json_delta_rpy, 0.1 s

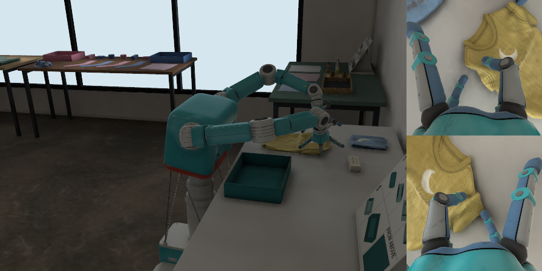R 598 31 33, 6 49 -87, 11 -87 -49, 40, tips 0 -27 123, 93 0 111, 0 27 123, -97 0 108. L 579 251 42, 24 -60 -77, -9 -80 59, 41, tips 0 27 123, 94 0 111, 0 -27 123, -94 0 111. Base. Camera 699 -1791 781, -33 88 -35, 94 34 -4

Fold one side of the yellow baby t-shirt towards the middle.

{"right": {"position": {"x": 0.0, "y": -7.9, "z": 2.4}}, "left": {"position": {"x": -0.2, "y": 8.3, "z": 2.2}, "ring": {"ring_x": -1.0, "ring_y": 0.0, "ring_z": -0.4}}}
